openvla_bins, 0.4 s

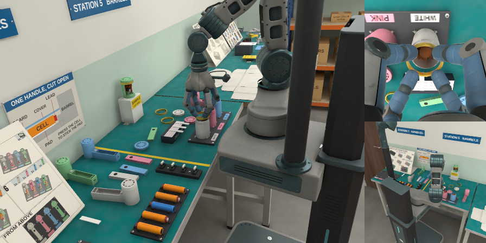R 73 -39 1126, 8 89 45, -91 24 -32, 35, tips 0 -27 157, 27 0 157, 0 26 156, -27 0 157. Base. Camera 592, -8 -89 -45

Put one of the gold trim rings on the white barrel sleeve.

128 132 130 128 128 128 31 128 128 128 128 128 128 128 128 128 128 128 128 128 128 128
